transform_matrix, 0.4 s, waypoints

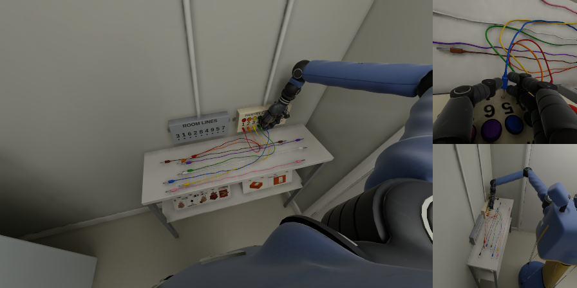R 699 -604 124, 7 29 -95, 9 95 30, 7, tips 0 -16 175, 15 14 177, -15 14 177. Base. Head -22 48. Camera 129 -40 793, 62 -25 -75, -37 -93 0
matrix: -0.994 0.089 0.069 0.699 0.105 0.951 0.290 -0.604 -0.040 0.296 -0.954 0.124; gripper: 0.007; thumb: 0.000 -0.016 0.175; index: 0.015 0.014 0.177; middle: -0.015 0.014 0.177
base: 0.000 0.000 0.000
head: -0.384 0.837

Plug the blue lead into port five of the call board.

matrix: -0.994 0.089 0.071 0.707 0.106 0.951 0.290 -0.604 -0.041 0.295 -0.955 0.125; gripper: 0.000; thumb: 0.000 0.001 0.167; index: 0.015 0.000 0.171; middle: -0.015 0.000 0.171
